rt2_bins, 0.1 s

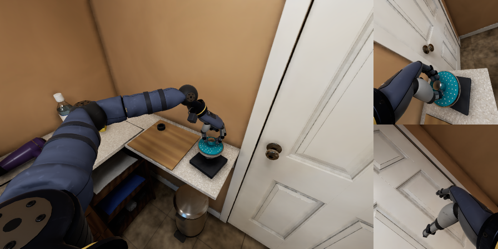R 519 -397 474, 98 22 2, 21 -96 18, 96, tips 15 -12 123, 21 106 124, 4 106 125, -13 107 122, -28 104 102. L 575 218 150, -1 1 -100, -52 85 1, 31, tips 16 -24 124, 24 -70 125, 6 -69 125, -10 -42 59, -22 -41 53. Base. Head 33 38. Camera 122 47 597, 66 43 -61, 55 -84 0

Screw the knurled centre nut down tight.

0 128 128 128 128 128 128 0 128 128 128 128 128 128 128 128 128 128 128 128 128 128 128 128 128 128 128 129 160 172 128 128 128 128 128 128 128 128 128 128 128 130 128 128 128 128 128 128 128 128
